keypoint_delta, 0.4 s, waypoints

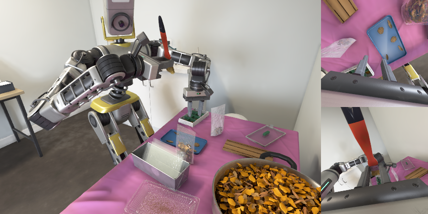R 16 123 620, 71 7 70, 67 25 -70, 25. L 145 394 764, -5 100 0, -98 -5 -17, 38. Base. Camera 520, -1 42 91, 100 4 0

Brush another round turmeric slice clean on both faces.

R500500500507502493494497506 L494519449515502543495500456 B500500500
